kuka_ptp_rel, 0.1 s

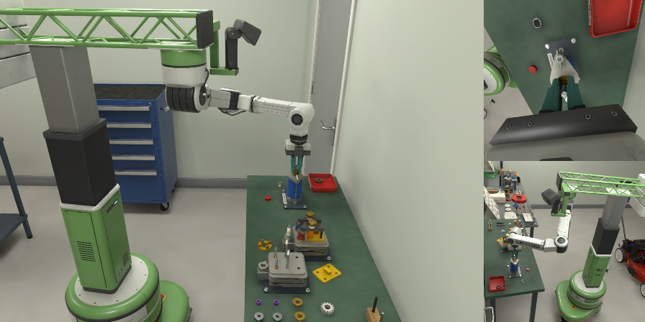R joints -85 72 94 103 -72 -90 63, 702 214 147, 0 0 -100, 99 14 0, 15. Torso joints 557. Base. Camera 694 -1088 807, -15 89 -44, 99 17 0

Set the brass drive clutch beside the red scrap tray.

PTP_REL {A1 0.02, A2 0.34, A3 -0.42, A4 0.25, A5 -0.42, A6 -0.38, A7 -0.14}
GRIP(0.0)
